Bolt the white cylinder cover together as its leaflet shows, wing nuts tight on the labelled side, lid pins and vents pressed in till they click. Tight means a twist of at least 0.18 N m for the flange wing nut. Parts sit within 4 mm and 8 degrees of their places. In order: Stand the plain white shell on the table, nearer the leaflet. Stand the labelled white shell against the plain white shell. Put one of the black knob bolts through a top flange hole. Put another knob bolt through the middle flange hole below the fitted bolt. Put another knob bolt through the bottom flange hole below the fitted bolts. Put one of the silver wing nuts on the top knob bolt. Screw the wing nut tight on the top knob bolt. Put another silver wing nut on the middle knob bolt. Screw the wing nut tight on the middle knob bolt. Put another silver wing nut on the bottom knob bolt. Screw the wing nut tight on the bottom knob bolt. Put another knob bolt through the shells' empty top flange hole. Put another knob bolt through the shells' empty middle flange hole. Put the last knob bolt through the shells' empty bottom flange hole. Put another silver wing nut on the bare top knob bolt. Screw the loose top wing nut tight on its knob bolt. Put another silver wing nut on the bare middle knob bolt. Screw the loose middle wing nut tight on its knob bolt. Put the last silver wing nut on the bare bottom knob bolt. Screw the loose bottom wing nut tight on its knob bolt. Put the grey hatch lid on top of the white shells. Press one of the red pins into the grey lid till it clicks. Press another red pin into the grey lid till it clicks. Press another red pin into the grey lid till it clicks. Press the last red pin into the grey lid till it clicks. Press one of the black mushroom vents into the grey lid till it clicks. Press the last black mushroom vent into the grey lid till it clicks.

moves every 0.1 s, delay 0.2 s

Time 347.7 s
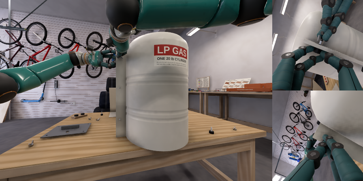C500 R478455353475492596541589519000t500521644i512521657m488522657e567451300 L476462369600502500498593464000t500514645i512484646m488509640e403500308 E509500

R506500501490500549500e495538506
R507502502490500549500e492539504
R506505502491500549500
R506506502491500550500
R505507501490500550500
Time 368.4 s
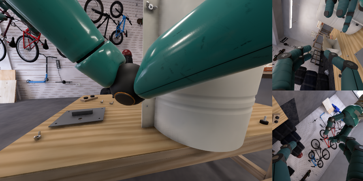C512 R415464314434515574437435457106t500438645i512561647m488562647e497509299 L394456329585502552518593468030t500524646i512477646m488477646e373493240 E477512

R479550499493493477500t500505500i500489500m500488500
R483553499492493477500t500506500i500488500m500489500
R489554500491493477500t500508500i500488500m500489500
R494555501490493477500t500509500i500488500m500488500
R499554502489494477500t500509500i500488500m500488500
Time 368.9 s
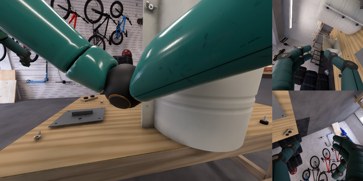C512 R404492313439550562421460455080t500447646i512544647m488545647e495510296 L394456329585502552518593468030t500524646i512477646m488477646e373493240 E477512

R504555502487495477500t500509500i500488500m500488500
R509553502484496477500t500508500i500488500m500488500
R514552502482497477500t500511500i500488500m500487500
R520548502481499478500t500512500i500494500m500494500
R523543503479501479500t500512500i500495500m500494500
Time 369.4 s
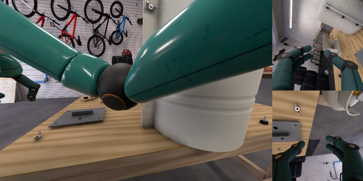C512 R407523313465585539413486453049t500461646i512526647m488527647e493510294 L394456329585502552518593468030t500524646i512477646m488477646e373493240 E477512

R522534502480502482500t500512500
R521527501482502486500t500502499i500496499m500496499
R516517501486502491500t500504498i500495498m500495498
R509509502491502495500t500501500i500499500m500499500
R504504501496501497500t500505500i500498500m500498500
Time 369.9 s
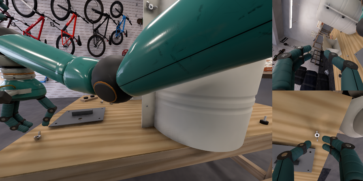C512 R419544314497600506410499457027t500475645i512518646m488519646e491506293 L394456329585502552518593468030t500524646i512477646m488477646e373493240 E477512

Rt500506499i500498499m500498499
Ri500497499m500497499
Rt500501501i500503501m500503501
hold
Rm500503501
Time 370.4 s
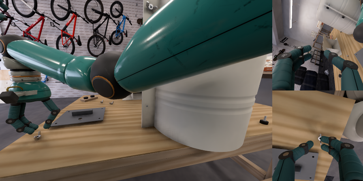C512 R421545314500600500409500458017t500481644i512515645m488515645e490504294 L394456329585502552518593468030t500524646i512477646m488477646e373493240 E477512

R501500500
hold
hold
hold
R498503499
R496506499500499500500
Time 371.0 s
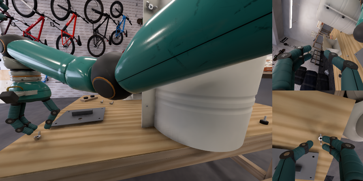C512 R421545314500600500409500458021t500480646i512519647m488519647e491504294 L394456329585502552518593468030t500524646i512477646m488477646e373493240 E477512

R495511499
R496515499
R498513499
R500509499
R500505500
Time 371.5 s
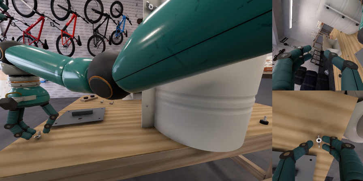C512 R419550313500600500410500457021t500480646i512519647m488519647e490504293 L394456329585502552518593468030t500524646i512477646m488477646e373493240 E477512

hold
hold
Rt500505500i500496500m500496500
Ri500495500m500495500
Rt500506500i500495500
Rt500506500i500495500m500495500
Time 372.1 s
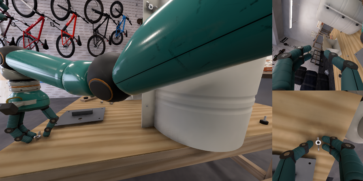C512 R419552313500600500410500457020t500481646i512518647m488518647e490505292 L394456329585502552518593469030t500524646i512477646m488477646e373493240 E477512

Rt500506500i500495500m500495500
Rt500506500i500495500m500495500
Rt500501500i500500499m500495500
Rt500504498i500497498m500499499
Rt500507497i500495498m500497498
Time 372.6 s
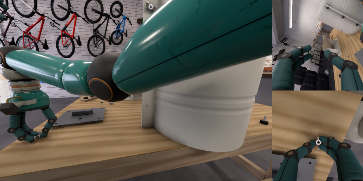C512 R419552313500600500410500457007t500488646i512512647m488511647e490505292 L394456329585502552518593469030t500524646i512477646m488477646e373493240 E477512

Ri500494498
hold
hold
hold
hold
